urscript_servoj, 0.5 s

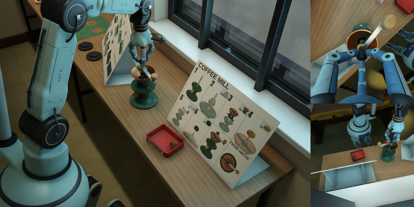R joints -5 9 93 -1 66 -167, 462 40 226, 1 0 -100, -99 13 -1, 22, tips 0 -20 146, 16 9 146, -16 9 146. Torso joints 155. Camera -315 -752 988, 54 50 -67, 68 -74 -1
servoj([-0.0902, 0.1615, 1.6164, -0.0194, 1.1606, -2.9125])
rq_move(216)
set_thumb([0.000, -0.020, 0.146])
set_index([0.016, 0.009, 0.146])
set_middle([-0.016, 0.009, 0.146])
set_torso([0.155])

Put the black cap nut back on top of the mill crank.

servoj([-0.0877, 0.1727, 1.6472, -0.0189, 1.1181, -2.9141])
rq_move(243)
set_thumb([0.000, -0.005, 0.139])
set_index([-0.003, -0.001, 0.135])
set_middle([0.003, -0.002, 0.134])
